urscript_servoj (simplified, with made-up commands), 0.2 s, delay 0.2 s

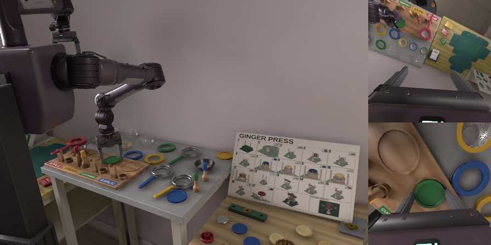R joints 77 27 -111 104 -67 -18 123, 371 -86 33, 0 -1 -100, 67 -74 0, 79. L joints 143 6 -146 62 -85 65 121, 567 185 496, 0 0 -100, 0 100 0, 110. Torso joints 915. Base. Camera -748 -776 636, 91 26 -33, 25 -97 -7
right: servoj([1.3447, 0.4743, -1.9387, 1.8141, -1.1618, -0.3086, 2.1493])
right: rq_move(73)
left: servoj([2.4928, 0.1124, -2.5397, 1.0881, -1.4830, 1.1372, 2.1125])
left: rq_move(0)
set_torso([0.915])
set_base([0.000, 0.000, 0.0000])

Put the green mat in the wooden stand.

right: servoj([1.3399, 0.4725, -1.9406, 1.8067, -1.1566, -0.3101, 2.1435])
right: rq_move(36)
set_base([0.000, 0.000, 0.0002])
